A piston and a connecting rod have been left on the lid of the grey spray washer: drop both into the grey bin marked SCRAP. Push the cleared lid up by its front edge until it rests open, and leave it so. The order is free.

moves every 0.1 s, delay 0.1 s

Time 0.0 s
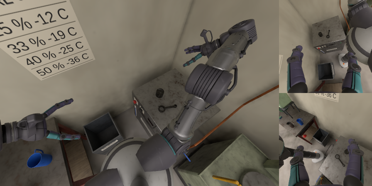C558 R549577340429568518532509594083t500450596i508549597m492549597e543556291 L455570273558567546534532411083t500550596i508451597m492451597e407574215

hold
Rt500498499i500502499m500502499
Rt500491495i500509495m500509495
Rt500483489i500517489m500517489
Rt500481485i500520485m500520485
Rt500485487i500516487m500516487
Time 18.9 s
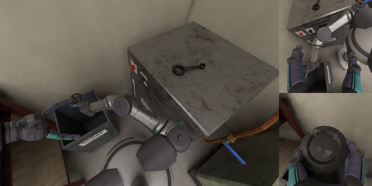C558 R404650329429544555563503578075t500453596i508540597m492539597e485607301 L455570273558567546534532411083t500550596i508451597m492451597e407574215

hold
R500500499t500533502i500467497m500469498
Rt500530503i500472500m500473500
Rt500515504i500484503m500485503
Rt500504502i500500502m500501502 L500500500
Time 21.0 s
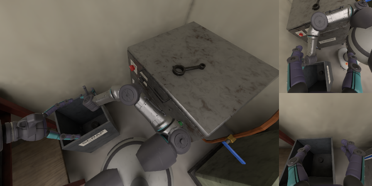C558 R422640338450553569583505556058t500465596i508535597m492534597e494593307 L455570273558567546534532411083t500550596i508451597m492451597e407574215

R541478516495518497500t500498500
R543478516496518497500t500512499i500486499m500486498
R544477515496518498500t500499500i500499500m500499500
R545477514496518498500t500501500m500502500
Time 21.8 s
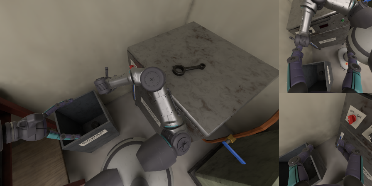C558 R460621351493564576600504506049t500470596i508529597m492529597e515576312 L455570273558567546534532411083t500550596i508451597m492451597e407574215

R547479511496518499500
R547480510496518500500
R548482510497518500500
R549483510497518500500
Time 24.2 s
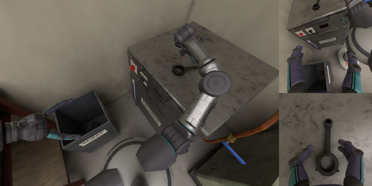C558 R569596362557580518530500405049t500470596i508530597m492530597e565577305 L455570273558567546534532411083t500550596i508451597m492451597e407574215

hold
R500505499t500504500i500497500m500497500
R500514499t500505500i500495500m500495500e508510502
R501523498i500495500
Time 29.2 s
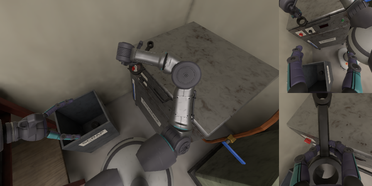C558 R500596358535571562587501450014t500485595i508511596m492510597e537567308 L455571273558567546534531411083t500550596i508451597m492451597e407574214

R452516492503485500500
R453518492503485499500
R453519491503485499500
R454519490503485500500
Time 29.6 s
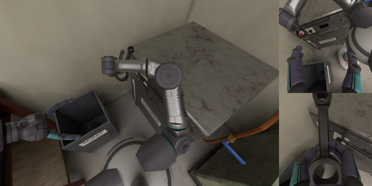C558 R479604355521568571596501471014t500485595i508511596m492510597e525569309 L455571273558567546534531411083t500550596i508451597m492451597e407574214

R454520489503485501500
R455521489503485501500
R455522489503485500500
R456522488503485501500
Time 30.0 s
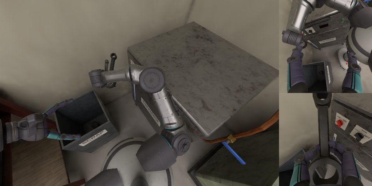C558 R459614351504564577600502493014t500485595i508511596m492510597e512573309 L455571273558567546534531411083t500550596i508451597m492451597e407574214

R456522487503485501500t500530481m500473481
R457522487503485502500
R457523486504485502500
R458523485504484502500
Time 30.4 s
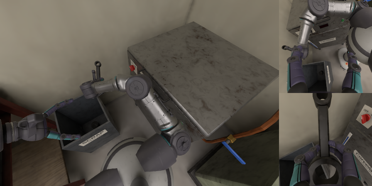C558 R442623347488561578599503513014t500485595i508511596m492510597e500581307 L455571273558567546534531411083t500550596i508451597m492451597e407574214

R458523483504484502500
R459523483504485503500
R462523483504485503500
R465522483505485504500
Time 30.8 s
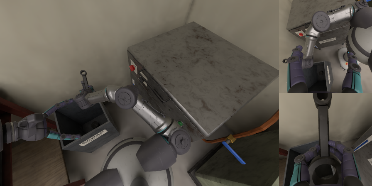C558 R421635339466555576592505538014t500485595i508511596m492510597e489592302 L455571273558567546534531411083t500550596i508451597m492451597e407574214

R470518484504487504500e485529491
R476515486503490503500e491526492
R483511490503492502500e492520493
R488507492503494501500e495516495
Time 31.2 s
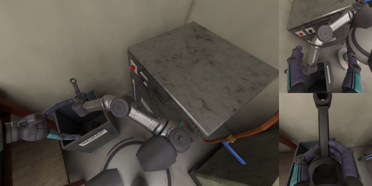C558 R409643332450549571584507554014t500485595i508511596m492510597e483603297 L455571273558567546534531411083t500550596i508451597m492451597e407574214

R494502496501497501500
hold
R500498500
hold
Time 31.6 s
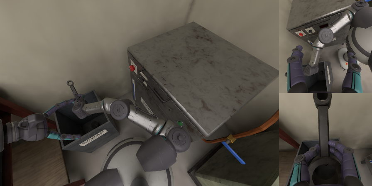C558 R406645331447548570582507557014t500485595i508511596m492510597e482608296 L455571273558567546534531411083t500550596i508451597m492451597e407574214

hold
hold
hold
R501498500m500472480
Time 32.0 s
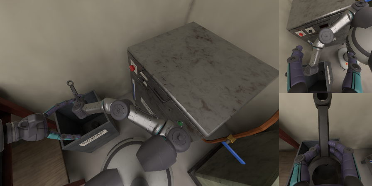C558 R406645331447548570582507557014t500485595i508511596m492510597e482608296 L455571273558567546534531411083t500550596i508451597m492451597e407574214

R501499500
R501499500
hold
hold
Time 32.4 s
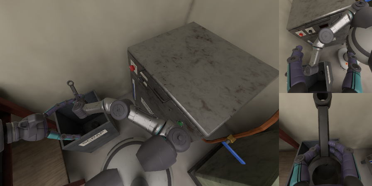C558 R406645331447548570582507557014t500485595i508511596m492510597e482608296 L455571273558567546534531411083t500550596i508451597m492451597e407574214

R500499500t500516493i500486494m500486494
Rt500499500i500499500m500499500
Ri500501500m500501500
hold
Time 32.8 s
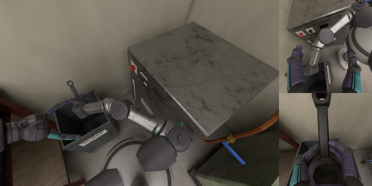C558 R406645331447548570582507557016t500483596i508511596m492511597e482609296 L455571273558567546534531411083t500550596i508451597m492451597e407574214

Rt500498500i500504500m500503500
Rt500493501i500508501m500509500
Rt500490501i500511501m500512500
Rt500488500i500512500m500513499
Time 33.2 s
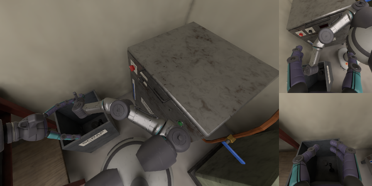C558 R406645331447548570582507557024t500480596i508516597m492515597e482608296 L455571273558567546534532411083t500550596i508451597m492451597e407574214

Rt500488500i500512500m500513500
Rt500488500i500512500m500512500
Rt500489500i500513500m500512500
Rt500489500i500512500m500512500
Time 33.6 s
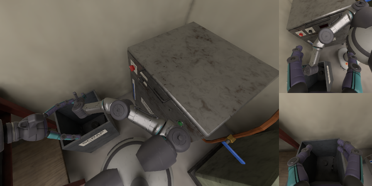C558 R406645331447548570582507557053t500466596i508530597m492531597e482608296 L455571273558567546534532411083t500550596i508451597m492451597e407574214

R501499500t500488500i500512500m500511500 L500499500
R501496500t500491500i500509500m500511500 L500496500
R500492500t500494500i500507500m500509500e499493499 L501492499e500493500
R500489500i500506499e499489498 L501489499e500489500
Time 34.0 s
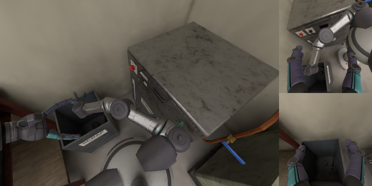C558 R406644331447548570582507557080t500453596i508544597m492545597e482608297 L455570273558567546534531411083t500550596i508451597m492451597e407574215

R500486499t500498500m500503500e499485499 L500486500e500485499
R500483499e500483500 L500482500e500482500
R500478500e500479500 L500478500e500479500
R501475500i500501500e500477500 L500476500e501478501
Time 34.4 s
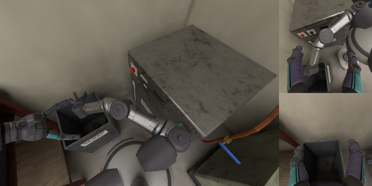C558 R406644331447548570582507557083t500450596i508549597m492550597e482609296 L455570273558567546534532411083t500550596i508451597m492451597e407575215

R501474500e501476501 L500474500e502477501
R500477500e500479500 L501477500e501478501
R500478500e500479499 L501478500e500479500
R500479500e500479500 L500479500e500480500
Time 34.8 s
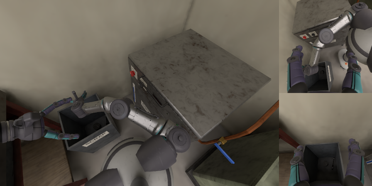C558 R406643331447548570582507557083t500450596i508550596m492550597e482608296 L455569273558568546534531411083t500550596i508451597m492451597e407574215

R500480500e500481500 L500480500e500480500
R500480500e500481500 L500480500e500480500
R500480500e500480500 L500480500e499480500
R501479500e500479500 L500479499e499479500
